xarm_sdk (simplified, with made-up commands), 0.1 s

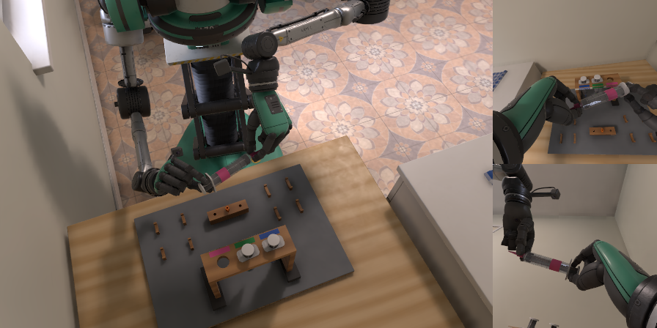R 632 -63 290, 63 77 14, -7 -12 99, 3, tips 14 35 124, 16 61 125, 7 45 63, -10 43 56, -21 38 54. L 579 51 295, 21 -38 -90, -89 -46 -1, 0, tips 16 -37 124, 17 -56 125, 7 -45 63, -10 -43 56, -22 -42 51. Base. Camera 1027 -22 1000, -52 6 -85, 17 98 -3
right.set_servo_cartesian([632.1, -63.3, 289.6, 81.9, -1.4, 140.8])
right.set_gripper_position(29)
right.move_thumb(14.3, 35.1, 123.8)
right.move_index(16.2, 61.5, 125.1)
right.move_middle(6.5, 45.2, 63.3)
right.move_ring(-10.4, 42.6, 56.4)
right.move_little(-20.7, 38.3, 53.9)
left.set_servo_cartesian([578.5, 51.0, 294.5, -179.1, -26.1, -62.8])
left.set_gripper_position(0)
left.move_thumb(15.6, -36.7, 123.8)
left.move_index(17.2, -56.1, 125.4)
left.move_middle(6.7, -45.1, 62.6)
left.move_ring(-10.1, -42.7, 56.0)
left.move_little(-21.8, -41.5, 51.3)
base.move(0.0, 0.0, 0.0)

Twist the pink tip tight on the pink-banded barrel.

right.set_servo_cartesian([632.8, -63.5, 290.0, 83.8, -2.1, 140.2])
right.set_gripper_position(0)
right.move_thumb(20.2, 68.8, 107.0)
right.move_index(22.8, 26.7, 106.6)
right.move_middle(6.5, 44.8, 63.7)
right.move_ring(-10.2, 42.4, 56.2)
right.move_little(-19.9, 38.4, 54.3)
left.set_servo_cartesian([579.7, 50.2, 293.5, -161.5, -24.8, -70.2])
left.set_gripper_position(3)
left.move_thumb(17.5, -57.5, 115.2)
left.move_index(20.1, -34.1, 115.2)
left.move_middle(6.7, -45.1, 62.5)
left.move_ring(-10.4, -42.3, 56.1)
left.move_little(-21.2, -41.1, 51.7)
base.move(0.1, -0.1, 0.0)
